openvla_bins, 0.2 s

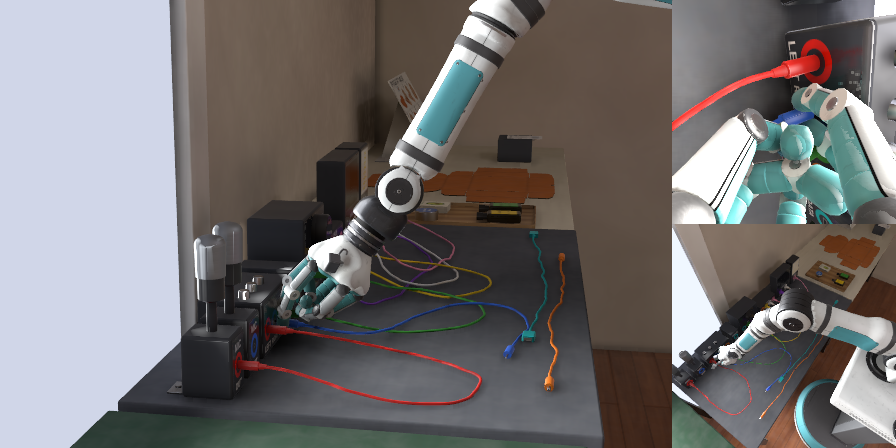R -58 149 1572, -61 79 10, -30 -34 89, 23, tips 0 16 122, 20 -4 150, 11 20 147, 17 -12 101, 23 8 78. Base. Camera 519, 0 -98 -21

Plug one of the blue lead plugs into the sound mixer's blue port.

131 128 127 130 141 134 52 128 128 128 129 127 127 128 130 128 128 128 128 128 128 128 128 128 128
